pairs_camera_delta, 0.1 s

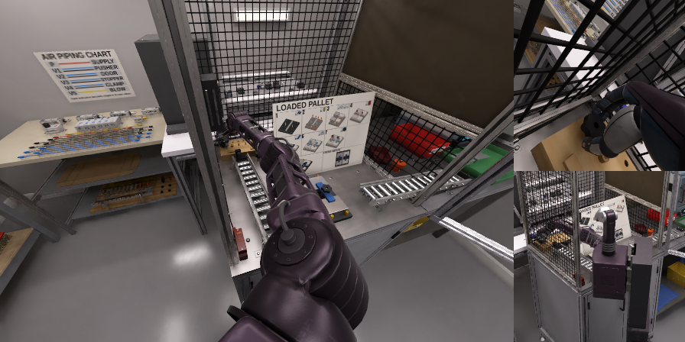R -158 -128 805, -9 65 75, -66 -61 45, 30, tips 13 17 104, 20 59 105, 6 60 105, -8 34 50, -18 34 44. Base. Head -60 43. Camera 516, 0 -73 -68

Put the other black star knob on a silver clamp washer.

position x=+9 y=-16 z=-19 rotation rx=-0.1 ry=+2.0 rz=+1.9 grip=-15 thumb thumb_x=+1 thumb_y=+8 thumb_z=-1 index index_x=-1 index_y=-4 index_z=-1 middle middle_x=-1 middle_y=-4 middle_z=-1 ring ring_x=+0 ring_y=+1 ring_z=-1 little little_x=+0 little_y=+1 little_z=-2 | base forward=+0 left=+0 turn_left=+0.0
